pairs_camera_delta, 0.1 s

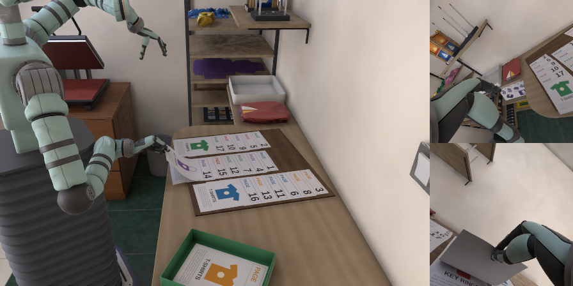R -173 27 1212, 78 43 46, 62 -63 -46, 0, tips 12 32 106, 14 43 105, 5 37 59. L -242 -345 1334, 0 87 49, -84 27 -47, 81, tips 13 10 103, 18 -89 104, 3 -90 105. Base. Camera 722, 0 -87 -49

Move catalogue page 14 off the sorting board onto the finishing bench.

R: position x=-9 y=+40 z=+20 rotation rx=-1.1 ry=-2.3 rz=+4.1 thumb thumb_x=+1 thumb_y=+8 thumb_z=-2 index index_x=+1 index_y=-6 index_z=-2 middle middle_x=+0 middle_y=+0 middle_z=+1 | L: position x=+0 y=+0 z=+0 rotation rx=+0.1 ry=+0.0 rz=+0.0 | base forward=+0 left=+0 turn_left=+0.0
